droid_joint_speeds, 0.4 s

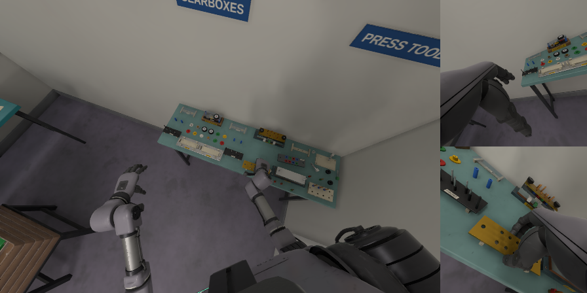R joints -18 -4 84 -39 -42 63, 335 -303 18, 0 1 -100, 76 -65 0, 44, tips 14 17 124, 23 75 125, 5 75 125, -11 41 62, -27 38 56. L joints -14 14 123 22 -59 -7, 436 276 231, 21 -9 -97, -94 24 -23, 96, tips 15 12 123, 26 -105 124, 5 -106 125, -16 -106 122, -40 -102 103. Torso joints 646. Base. Camera 212 -19 933, 34 -13 -93, -35 -94 0

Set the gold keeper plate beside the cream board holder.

[0.00, -0.03, 0.01, -0.02, -0.01, 0.00, 0.70, 0.000, 0.000, 0.000, 0.000, 0.000, 0.002, 0.000, 0.000, 0.000, 0.000, 0.003, -0.008, 0.000, 0.001, -0.008, 0.00, 0.00, 0.00, 0.00, 0.00, 0.00, 0.00, 0.000, 0.000, 0.000, 0.000, 0.000, 0.000, 0.000, 0.000, 0.000, 0.000, 0.000, 0.000, 0.000, 0.000, 0.000, 0.000, 0.000, 0.000, 0.000]
